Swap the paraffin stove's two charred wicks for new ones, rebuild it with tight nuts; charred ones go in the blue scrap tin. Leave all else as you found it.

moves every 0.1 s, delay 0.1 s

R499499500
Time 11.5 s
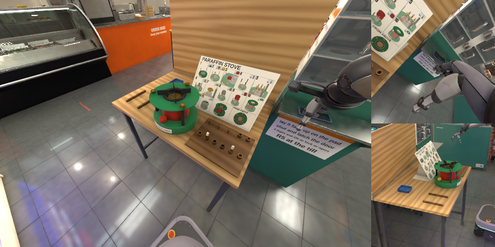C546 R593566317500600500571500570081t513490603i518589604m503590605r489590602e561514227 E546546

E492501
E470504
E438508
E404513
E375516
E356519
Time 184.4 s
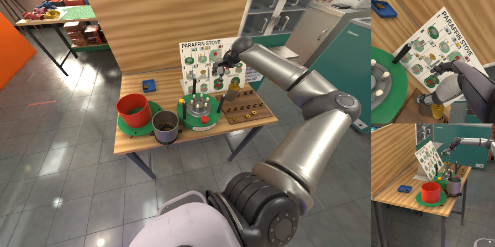C555 R540591382499600500479500598061t513503605i520577606m505576606r492534555e585555296 E478555

R565522526501496499500
R562523525500496499500
R551523521
R535523514501498499500
R519519507
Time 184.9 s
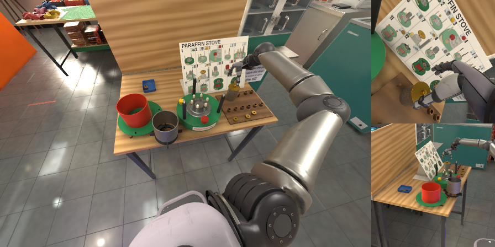C555 R567601394500600500473500596076t513495605i520584605m505583605r492534555e584558298 E478555

hold
hold
hold
hold
hold
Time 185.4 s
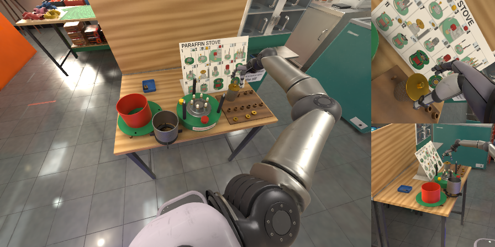C555 R572606396500600501473500596076t513495605i520584605m505583605r492534555e583560299 E478555

R498509500
R498519500
R498526500
R499527500t500503500i500496500m500496500
R499524499t500504500i500495500m500495500
R499520499i500496500m500495500
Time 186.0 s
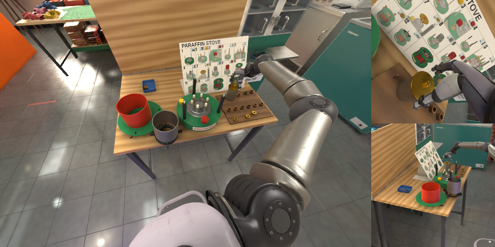C555 R572613396500600501473500596074t513496605i520582606m505583605r492534555e583562300 E478555

R499512499t500503500i500496500m500495500
R499506499t500503500i500496500m500495500
Rt500503500i500496500m500495500
Rt500498500i500496500m500495500
Ri500496500m500495500
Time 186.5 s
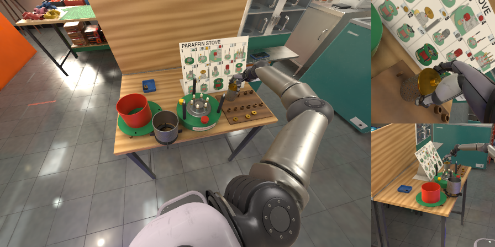C555 R572618396500600501473500596062t513501605i520575605m505574605r492534555e582563301 E478555

Ri500501500m500495500
Ri500501500m501500500
Rt500507501i500497500m500498500r500500499
Rt500515501i499493500m500495499r500500497
Rt501518501i499491500m500492499
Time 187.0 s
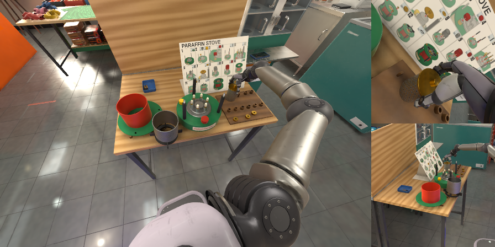C555 R572618396500600501473500596063t513497605i520574605m505571605r492534555e582563301 E478555

Rm500491498
Rt501516500i500492500m500490498r500500498
Rt500516500r500500498
Rr500500498
Rr500500498
hold
Rr500500498
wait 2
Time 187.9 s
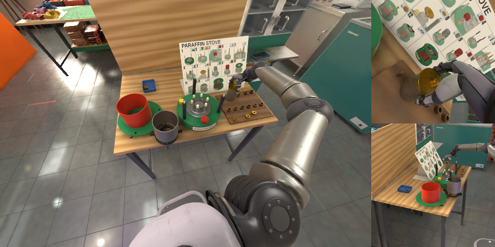C555 R572619396500600501473500596057t513501605i520571606m505570605r492534549e582563301 E478555

Rr500501499
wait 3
R499483498r500501499e502498498
R497467497500499500500e503494496
R487451492500495500500e506491492
R475444485500489500500
R460447476500483500500
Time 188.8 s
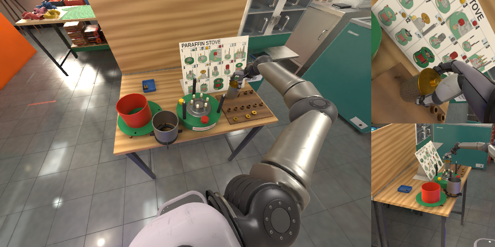C555 R571611395500600500471500596057t513501605i520571606m505570605r492536547e583562299 E478555

R449454469500478500500
R442460465500475500500
R439464463499474500500
R438467463499474500500
R438469462499473500500
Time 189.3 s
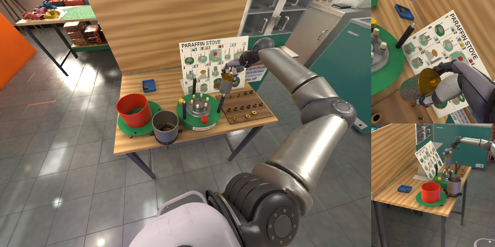C555 R555595386500600501449499586057t513501605i520571606m505570605r492536547e587558295 E478555

R438475462499473500500
R438482463499473500500
R440490464499475500500
R445497468500477500500
R460506476500483501500e495502506
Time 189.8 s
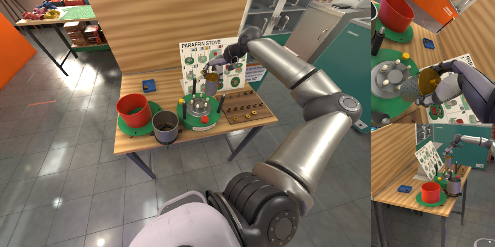C555 R529585371501600500420501560057t513501605i520571606m505570605r492536547e585554296 E478555

R476513485500489501500
R489513492
hold
hold
hold
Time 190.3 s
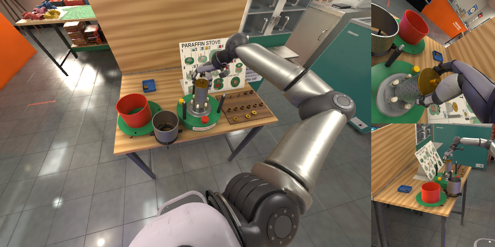C555 R519588365500600500412500547057t513501605i520571606m505570605r492536547e584555297 E478555

hold
hold
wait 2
R500506500
R500514501500500501500
R500522501
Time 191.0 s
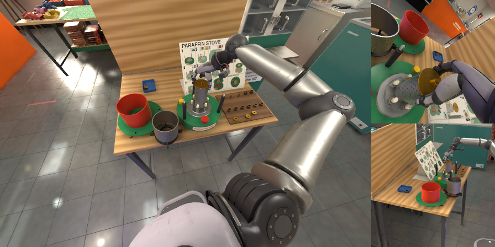C555 R518589365500600500412500547057t513501605i520571606m505570605r492536547e584555297 E478555

R499525500
R499525499
R499524499
R499521499
R499517499
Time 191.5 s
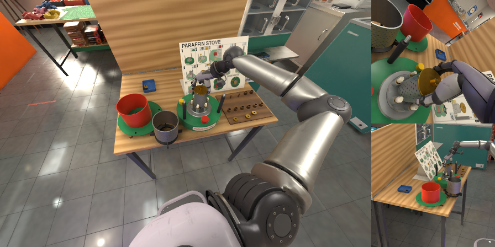C555 R518598365499600500412499547057t513501605i520571606m505570605r492536547e585558297 E478555

R499510499
hold
hold
hold
hold
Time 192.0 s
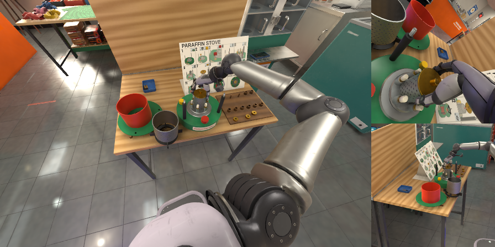C555 R518603365499600500412499547057t513501605i520571606m505570605r492536547e585559297 E478555

R499500499t501508501i499496500m500496500
Rt499500500i500499500m500499500
Rt500499500i500502500m500501500
R500500499t500498500i500503500m500503500
Rt500497500i500504500m500504500
Rt500494499i500510500m500510500r500499502
Rm500511500r500499504
Rt500498500m500508500r500498506
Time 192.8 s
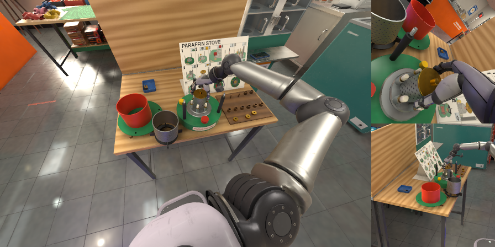C555 R518603365499600500412499547068t512496605i520578606m506576605r492535547e585559297 E478555

R499497499t500501501r500499505
R499485499r500500504
R498471498
R494456491501498503500r500500502
R489451481502496506500t500503500i500496500m500496500
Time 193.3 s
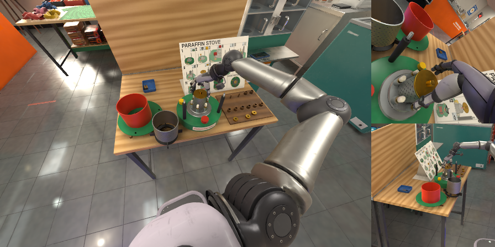C555 R518600365499600500412499547076t512495605i520583606m506584605r492534554e585558297 E478555

R481460465504493511500t500511500i500489500m500489500
R473476452505490514500i500489500m500489500
R468489442507488517500t500509500i500490500m500488500
R465497439507487519500t500509500i500489500m500488500
R464506438507487520500t500509500i500489500m500488500
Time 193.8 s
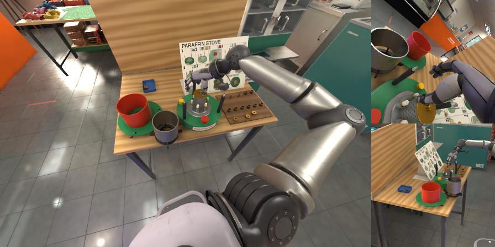C555 R511587353485599505409484538053t513506605i520571606m506572606r492534555e590559292 E478555

R465515439507487519500t500508500i500488500m500487500
R467523443506488518500t500509500i500488500m500488500
R471527449506489516500t500511500i500493500m500494500
R478527462504492512500m500498499
R486525477502495508500t501506499i499495499m500496499r500500499
